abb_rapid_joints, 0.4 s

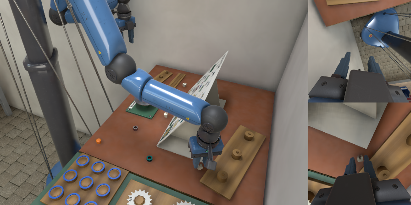R joints 43 19 67 5 -91 -131, 425 -509 38, 1 12 -99, 100 -4 0, 24. L joints -12 -28 141 0 -113 -48, 251 180 175, 2 0 -100, -86 -50 -1, 49. Torso joints 840. Base. Camera 170 -992 704, 15 77 -62, 98 -18 1
T_ROB_R: MoveAbsJ [43.0,19.4,67.4,5.4,-91.3,-131.1], vmax, fine, tool0;
T_ROB_R: g_MoveTo 23.7;
T_ROB_L: MoveAbsJ [-12.0,-27.6,141.1,-0.1,-112.7,-47.9], vmax, fine, tool0;
T_ROB_L: g_MoveTo 48.7;
Set_torso [840.2];
Set_base [0.0,0.0,0.0];

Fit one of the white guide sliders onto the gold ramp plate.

T_ROB_R: MoveAbsJ [42.8,20.0,63.7,5.5,-88.3,-131.2], vmax, fine, tool0;
T_ROB_L: MoveAbsJ [-11.9,-27.6,141.1,-0.1,-112.6,-48.0], vmax, fine, tool0;
Set_base [0.2,0.0,0.0];
